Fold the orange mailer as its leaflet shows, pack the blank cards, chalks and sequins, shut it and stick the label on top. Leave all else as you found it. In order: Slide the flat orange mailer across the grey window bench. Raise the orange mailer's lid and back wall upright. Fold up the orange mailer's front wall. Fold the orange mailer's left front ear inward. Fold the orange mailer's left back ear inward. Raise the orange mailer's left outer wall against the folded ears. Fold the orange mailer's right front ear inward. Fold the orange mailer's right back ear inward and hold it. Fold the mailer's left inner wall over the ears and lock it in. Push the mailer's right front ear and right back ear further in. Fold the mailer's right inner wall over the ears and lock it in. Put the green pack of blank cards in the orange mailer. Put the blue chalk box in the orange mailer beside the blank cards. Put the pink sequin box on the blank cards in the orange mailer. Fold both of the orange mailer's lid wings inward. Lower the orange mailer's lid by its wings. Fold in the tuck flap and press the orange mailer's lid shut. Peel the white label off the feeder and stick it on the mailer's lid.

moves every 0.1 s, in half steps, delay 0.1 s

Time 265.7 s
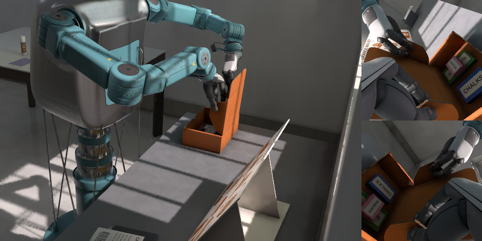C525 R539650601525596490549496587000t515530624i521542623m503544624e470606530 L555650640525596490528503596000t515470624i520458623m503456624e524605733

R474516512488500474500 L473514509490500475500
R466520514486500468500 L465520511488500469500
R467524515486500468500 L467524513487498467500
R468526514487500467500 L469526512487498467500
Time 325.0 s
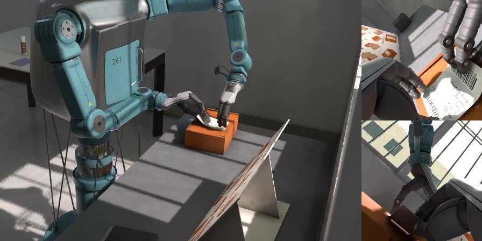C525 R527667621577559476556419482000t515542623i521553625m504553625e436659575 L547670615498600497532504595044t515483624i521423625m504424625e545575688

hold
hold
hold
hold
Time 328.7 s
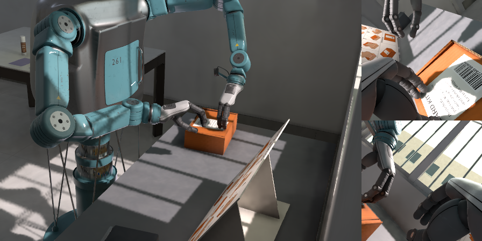C525 R522658577570571511570429512018t515530625i521563625m504563625e421628514 L547670615499600498532503595044t515482624i521423625m504424625e545573687

R498480457499476518500
R500488477500488512500
R500498493
hold
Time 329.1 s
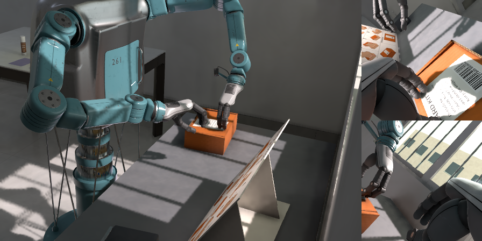C525 R520654571560578520574437522018t515530625i521563625m504563625e421617507 L547670615499600498532503595044t515483624i521423625m504424625e545573687

hold
Rt500497500i500504501m500503501 L490510505500500500500
Rt500492500i500509501m500509501 L479508508
Rt500487500i500514500m500514500 L470508510500500500500
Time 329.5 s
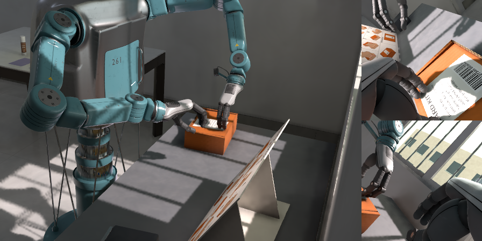C525 R520654571560578520575437522022t515528625i521565625m504565625e421617507 L546670615500600498532502595044t512483624i521423625m504424625e544572686

Rt500483500i500516500m500517500 L468508511t503502501
Rt500482500i500517500m500517500 L467508513501498503500t505501501
Rt500482500i500517500m500517500 L466508514t506500501
Rt500482500i500517500m500517500 L464506513499500502500t507499501
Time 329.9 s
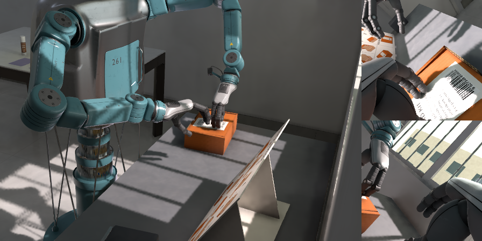C525 R520654571560578520575437522062t515509625i521585626m504586626e421617507 L540671617500600499531501595046t511485624i521423625m504424625e544570687

Rt500483498i500514499m500517499 L465506511t506498500
Rt500488498i500510499m500512500 L465506511t506498500
Ri500507498 L464506513t506498500
Rm500502500 L464506513t505498500
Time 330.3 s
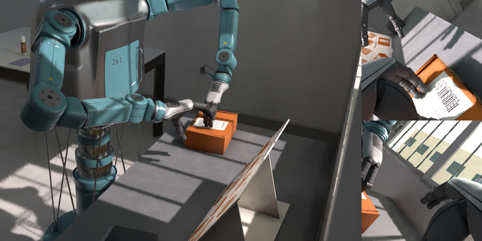C525 R521654571560578520575437522096t515489623i521604625m504605626e421617507 L534671619500600499531501595045t515484625i521423625m504424625e543568688

L467506513
L467506513
L468506511
L479504508t502500500
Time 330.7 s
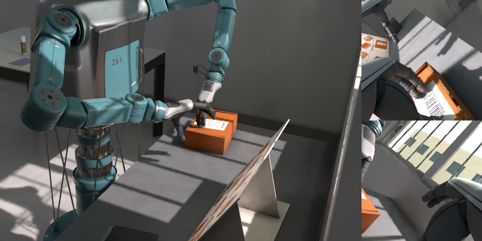C525 R521654571560578520575437522096t515488623i521606624m504606626e421617507 L527671621500600499531501595043t516482624i521423625m504424625e543567688

L490504505
hold
hold
L497476501t501507500i500494500m500494500
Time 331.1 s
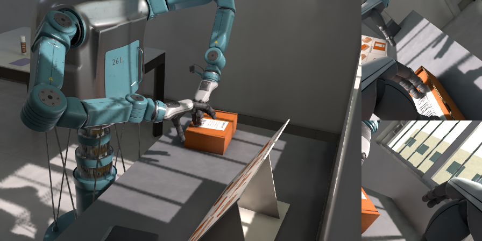C525 R521654571560578520575437522096t515488623i521606624m504606626e421617507 L525671622500600498531501595043t516482624i521423625m504424625e543567688

L498448503t501515500i500489500m500488500
L506430513t498518500i500485500m500484500
L516434528497496501500t498517500i500484500m500483500
L532452552496494500500t498516499i500486500m500483500
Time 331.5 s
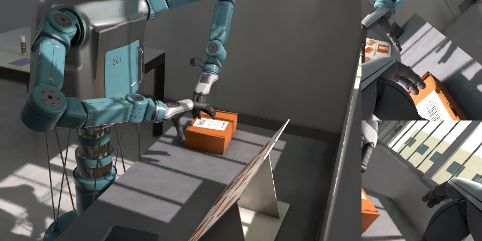C525 R520654570560578520574437522096t515488623i521606624m504606626e421617507 L526661624500600498531502595073t516498625i521410625m504410625e539557694

L542470573494492499500t499512498i500490499m500487500
L547480580494492499500i500493499
L548482583493492500500e459514606
L548484583494492499500t500501500e454520599
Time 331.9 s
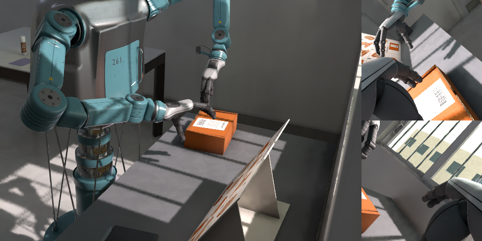C525 R521654571560578520574437522096t515488623i521606624m504606626e421617508 L535654638501600493526507596096t515512623i521395624m504394625e532558716

L548484583496490500500
L549484581496490500500
L551482582494490499500
L550484584494492499500
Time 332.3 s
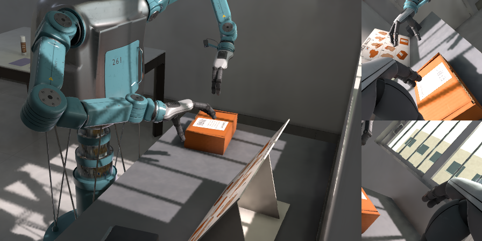C525 R521654570560578520574437522096t515488623i521606624m504606626e421617507 L545651655501599488519512597096t515513623i521394624m504394625e521562733

L546484579496492500500
L530490551
hold
hold
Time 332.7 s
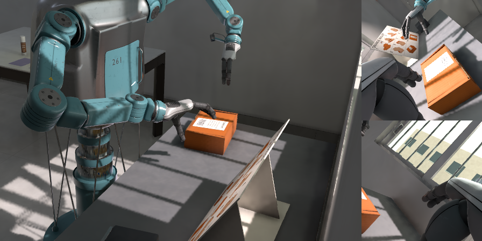C525 R521654571560578520574437522096t515488623i521606624m504606626e421617507 L552648667502599484515515598096t515512623i521394624m504394625e516565739

hold
hold
hold
hold
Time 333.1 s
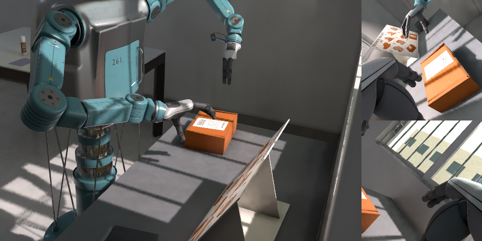C525 R521654571560578520575437522096t515488623i521606624m504606626e421617507 L552648667502599485515515598096t515512623i521394624m504394625e516565739

hold
hold
hold
hold
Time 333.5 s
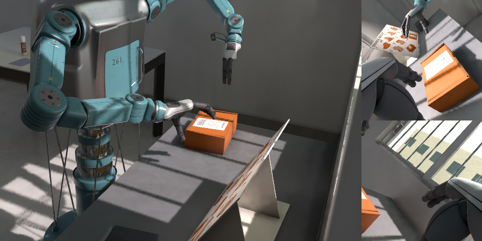C525 R521654571560578520575437522096t515488623i521606624m504606626e421617507 L552648667502599485515515598096t515512623i521394624m504394625e516565739

hold
hold
hold
hold
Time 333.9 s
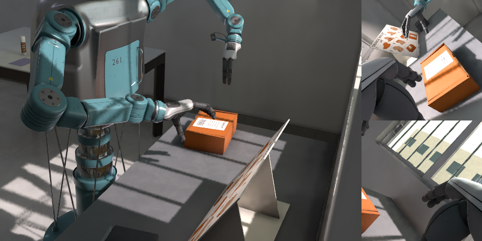C525 R521654571560578520575437522096t515488623i521606624m504606626e421617507 L552648667502599485515515598096t515512623i521394624m504394625e516565739

done
